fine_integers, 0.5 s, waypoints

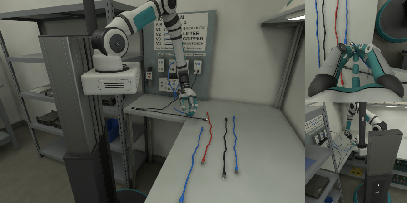R 453 192 87, 11 -52 -85, -18 83 -53, 11, tips 0 -13 147, 13 -4 147, 9 11 147, -8 11 147, -13 -4 147. Base. Camera 224 -713 530, 1 93 -37, 100 -2 -2
45344,19172,8745,-3243,29467,-8517,1107,0,-1309,14670,1252,-374,14691,864,1092,14698,-845,1063,14696,-1258,-385,14709,0,0,0

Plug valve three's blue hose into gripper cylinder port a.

45346,19176,8734,-3240,29468,-8514,0,0,-1278,14651,1255,-367,14694,152,781,14384,-39,952,14376,-1261,-366,14710,-5,-8,0
